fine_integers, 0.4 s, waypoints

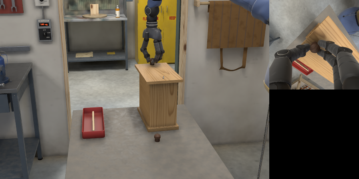R 722 -334 304, -1 2 -100, -82 57 1, 19, tips 0 -22 176, 15 20 178, -15 19 178. Base. Camera 668 1509 797, 8 -94 -34, -100 -8 -1
72166,-33433,30376,-14506,27844,262,1892,0,-2178,17633,1517,1990,17781,-1517,1937,17769,0,0,0

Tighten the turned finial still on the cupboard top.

71945,-33669,30318,-3237,31307,207,448,0,-1180,17226,1517,1276,17541,-1517,1254,17539,-5,0,1
